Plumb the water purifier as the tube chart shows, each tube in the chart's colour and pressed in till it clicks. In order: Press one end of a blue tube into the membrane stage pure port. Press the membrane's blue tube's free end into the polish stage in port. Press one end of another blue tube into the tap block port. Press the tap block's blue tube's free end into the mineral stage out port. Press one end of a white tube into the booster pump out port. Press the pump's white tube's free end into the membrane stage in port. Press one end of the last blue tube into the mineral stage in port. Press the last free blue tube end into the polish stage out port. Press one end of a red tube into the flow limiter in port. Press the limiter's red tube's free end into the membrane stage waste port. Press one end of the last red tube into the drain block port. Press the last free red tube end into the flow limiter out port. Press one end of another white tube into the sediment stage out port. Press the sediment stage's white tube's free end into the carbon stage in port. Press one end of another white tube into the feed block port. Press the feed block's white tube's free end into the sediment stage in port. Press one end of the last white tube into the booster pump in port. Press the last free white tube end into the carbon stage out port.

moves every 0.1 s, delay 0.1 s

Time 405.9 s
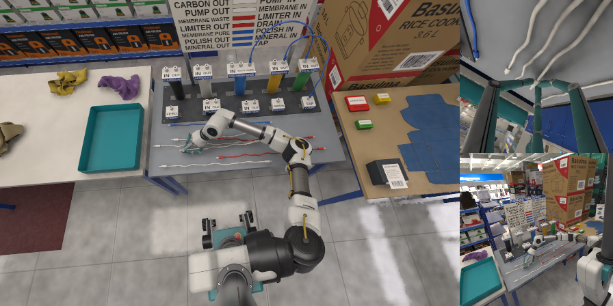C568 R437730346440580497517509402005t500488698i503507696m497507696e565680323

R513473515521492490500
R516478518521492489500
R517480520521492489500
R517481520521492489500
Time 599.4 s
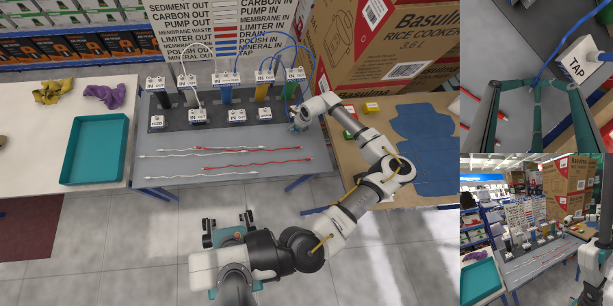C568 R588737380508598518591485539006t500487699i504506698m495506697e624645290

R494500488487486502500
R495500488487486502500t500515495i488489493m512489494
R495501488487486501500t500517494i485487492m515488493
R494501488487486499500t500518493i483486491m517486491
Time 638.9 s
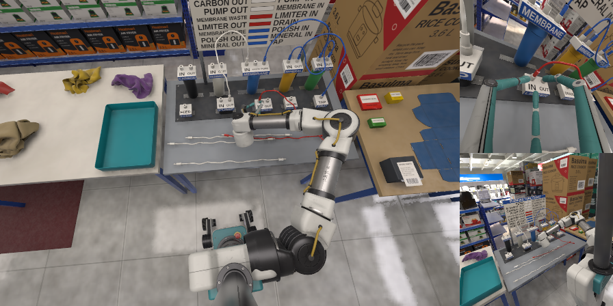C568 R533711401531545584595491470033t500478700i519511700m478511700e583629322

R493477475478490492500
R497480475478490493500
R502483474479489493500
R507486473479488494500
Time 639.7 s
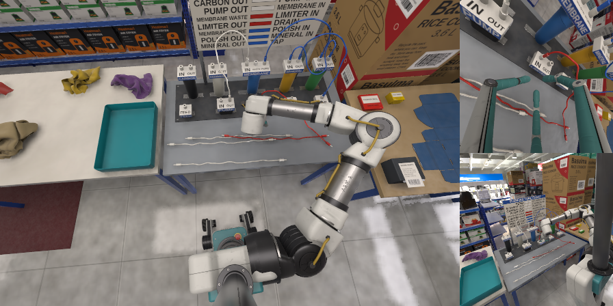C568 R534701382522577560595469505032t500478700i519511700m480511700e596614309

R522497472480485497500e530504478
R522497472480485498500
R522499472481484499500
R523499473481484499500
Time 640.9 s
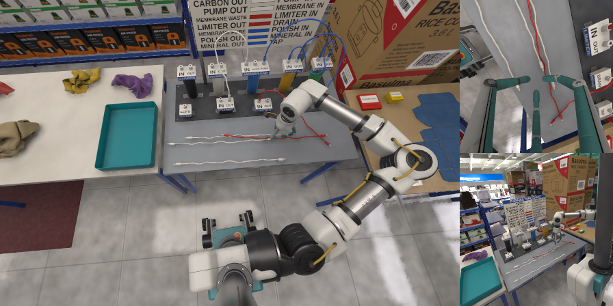C568 R554703353503600509572491569032t500478700i519511700m480511700e621625290

R507499489
hold
hold
hold
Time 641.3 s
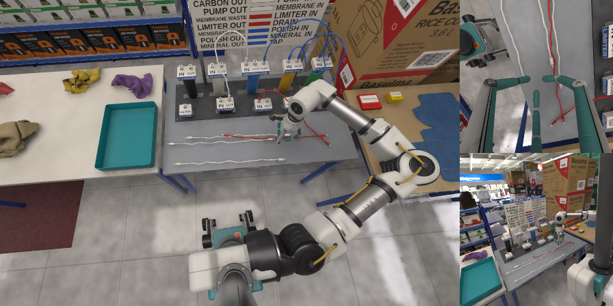C568 R558703348500600500565500576032t500478700i519511700m480511700e623628288

hold
B500498500
B499492500
B499483500
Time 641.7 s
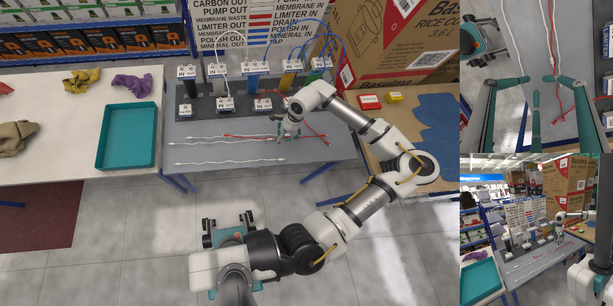C568 R558703348500600500565500576032t500478700i519511700m480511700e624628288

B498472500
R504500500 B498462500
Re498496501 B497453500
B497447500
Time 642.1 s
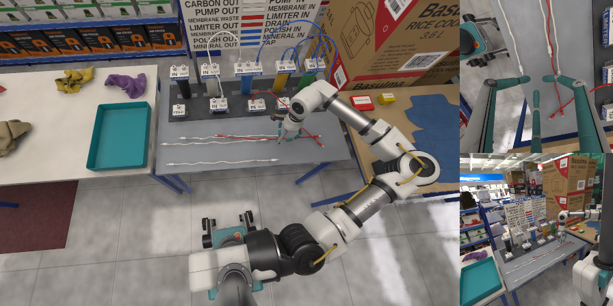C568 R560703349500600500565500576032t500478700i519511700m480511700e624628288

B496442501
B496439501
B496437500
B496437500
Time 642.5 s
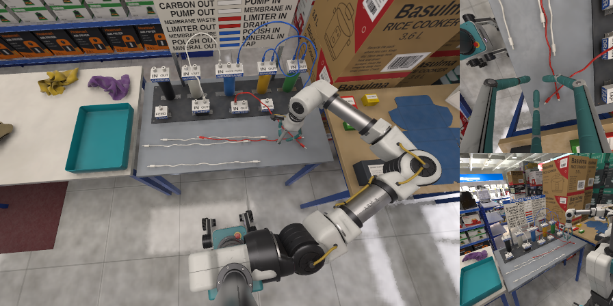C568 R559703349500600500565500576032t500478700i519511700m480511700e621627287

B496438500
B497442500
B497447500
B497453500
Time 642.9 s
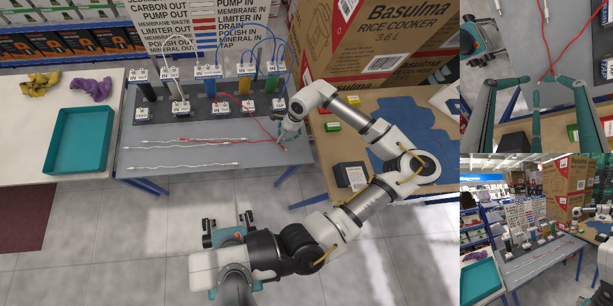C568 R558704349499600500565500576032t500478700i519511700m480511700e619627287

B497461500
B498471500
B499481500
B500491500
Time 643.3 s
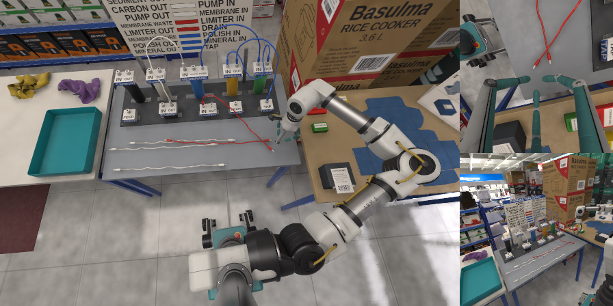C568 R556704348499600500565500576032t500478700i519511700m480511700e619626288

hold
hold
hold
hold
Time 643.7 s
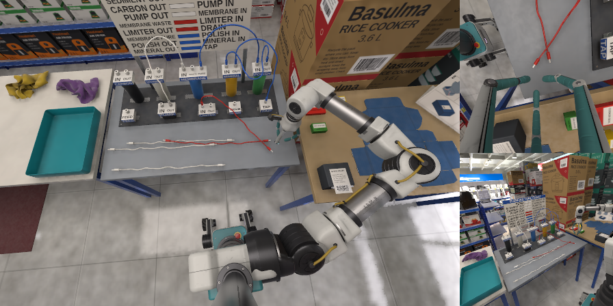C568 R556703348500600500565500576032t500478700i519511700m480511700e622626288

hold
R498515501500501500500 B500500500
R493532502500502500500
R488548503500504500500
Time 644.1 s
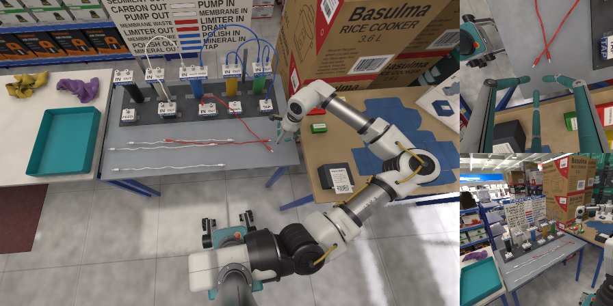C568 R557706349500600500566500575032t500478700i519511700m480511700e622627288

R486557504500505500500e491513516
R485560504501505500500e489514518
R486559504501504500500e488516519
R490551502e492519514
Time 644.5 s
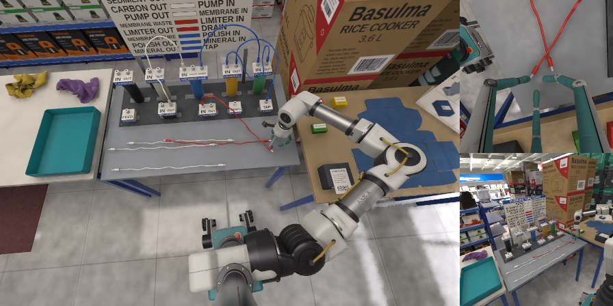C568 R553724350500600500570500572032t500478700i519511700m480511700e619630293

R494539501e496521509
R497523499501501501500e499517504
R498511499e502511500
hold
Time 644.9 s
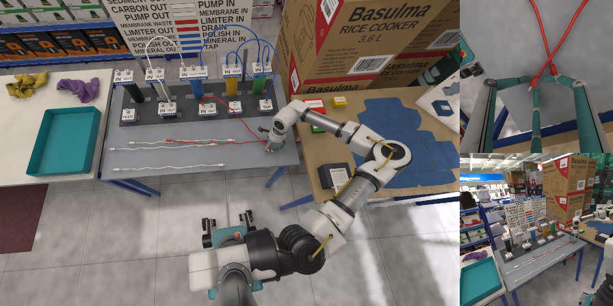C568 R551737351500600500571500570032t500478700i519511700m480511700e617636298

hold
Ri501500500
Rt500499500
Rt500505500i496497500m504498500
hold
Rt500505500
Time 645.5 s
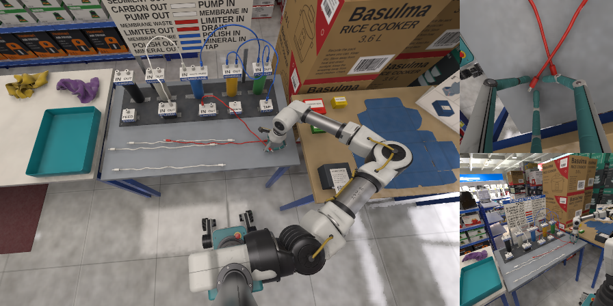C568 R551737351500600500571500570031t500478700i518511699m480511699e617637298

Rt500505500i496498500m504498500
Rt500505500i496498500m504498500
Rt500505500i496498500m504498500
Rt500501500i496497500m504498500
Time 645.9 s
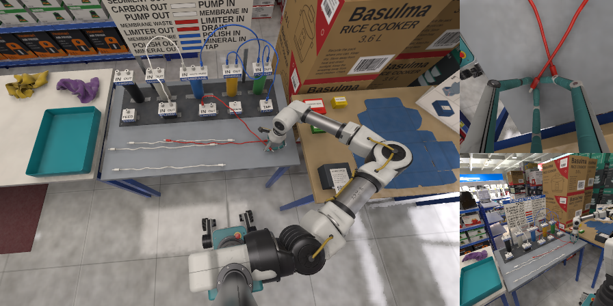C568 R551737351499600500571500570020t500484700i514508700m485509699e618637298

Rt500504499i496497499m504497499
Rt500512496i488492495m512492495
Rt500519493i480488491m520487491
R501500498498500497500t500521492i481487490m521486490
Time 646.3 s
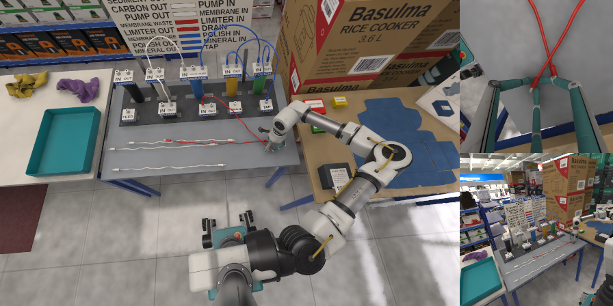C568 R551737351499600500571500570014t500485700i510506699m488508699e618637298

R501498495494500493500i486486492m513487493
R500498493490500489500i488485493m511487494
R499498491487500487500t500520493i489484493m511486494
R498499492486500486500m510485494
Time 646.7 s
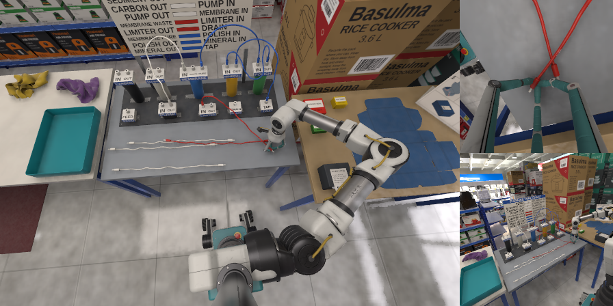C568 R552737350505600495571500570007t500486699i504506697m495506697e614636301

R498500494486500485500i489483493
R497502497485500485500
R496503499485500485500t500521492i490482493m509485494
R496504501485500485500
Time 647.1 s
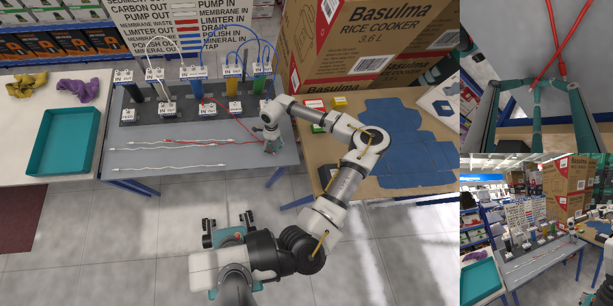C568 R552737347521596479571500570006t500486699i504506697m494506697e603635311

R496505501486499485500i491482493
R496505501486499485500i492482494m508484495
R497505501486500485500
R497505500488500487500i493481494m508484495
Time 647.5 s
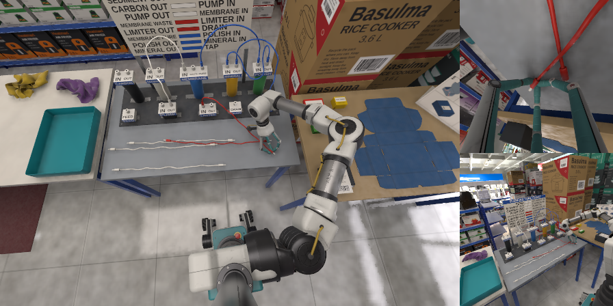C568 R553737347536586463571501570006t500486699i504506697m494506697e588637321

hold
Rt500522492i496481495m508485495
hold
hold
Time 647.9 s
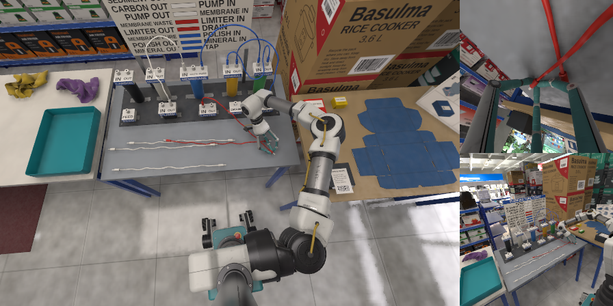C568 R553737347545577454571500570006t500486699i503505697m493505697e579641325

R500499499i497481496m507484495
hold
hold
hold
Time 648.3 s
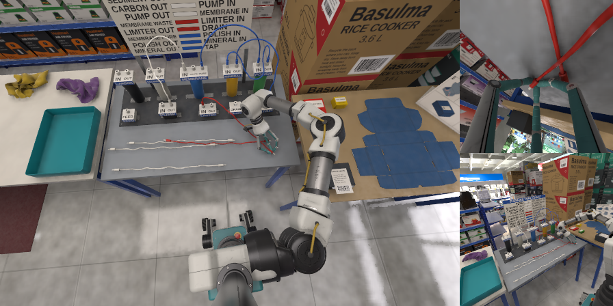C568 R553737347545577454571500570006t500485699i503505697m493504697e579640325

R499499499
hold
hold
hold
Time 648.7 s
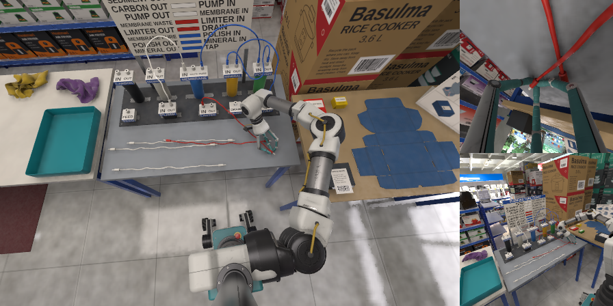C568 R552737347545577455571500570006t500485699i503505697m493504697e578640325

Rt500522492i496485496m508488495
Rt500511497i498493499m503493498
Rt500499500i500499500m500499500
Rt500499500i501500500m499500500
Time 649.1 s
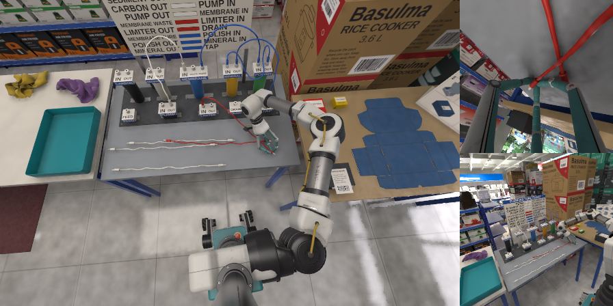C568 R552737347545577455571500570007t500485700i503505697m493505698e578640325

Rt500499500i502501500m498501500
Rt500499500i503501500m498501500
Rt500498499i504502500m497502500
Rt500493500i514506502m492505501
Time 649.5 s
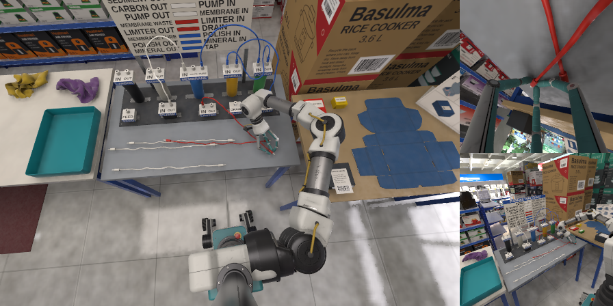C568 R552737347545577455571500570011t500482700i504506697m491506698e578640325

Rt500493500i518507503m492505502
Rt500497500i521507503m493504501
Rt500501500i523507504
R497496502i524507505
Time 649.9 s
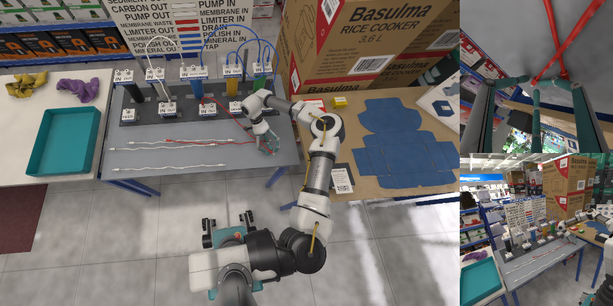C568 R552737347545577455571500570025t500476699i509509696m482511699e578640326

R493488506501500502500i525507505
R495484505505500505500i525507506
R502484500509500509500i522505505
R509485494513500513500
